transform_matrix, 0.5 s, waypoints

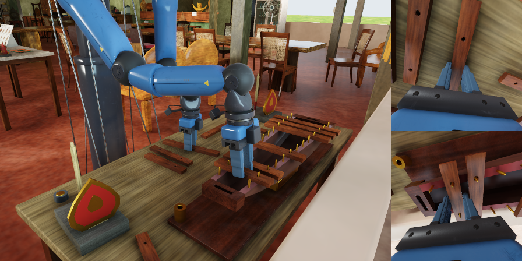R 662 -122 135, 15 0 -99, 2 100 0, 31. L 322 78 15, 0 0 -100, -22 98 0, 27. Base. Camera 953 -673 503, -58 71 -40, 78 63 1
right matrix: -0.989 0.019 0.149 0.662 0.019 1.000 -0.003 -0.122 -0.149 -0.001 -0.989 0.135; gripper: 0.031
left matrix: -0.976 -0.216 -0.001 0.322 -0.216 0.976 0.001 0.078 0.001 0.001 -1.000 0.015; gripper: 0.027
base: 0.000 0.000 0.000

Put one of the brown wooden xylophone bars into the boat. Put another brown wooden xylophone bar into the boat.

right matrix: -0.988 0.049 0.149 0.658 0.049 0.999 -0.008 -0.138 -0.150 -0.001 -0.989 0.175; gripper: 0.044
left matrix: -0.979 -0.203 0.014 0.335 -0.203 0.979 0.007 0.086 -0.015 0.004 -1.000 0.055; gripper: 0.000
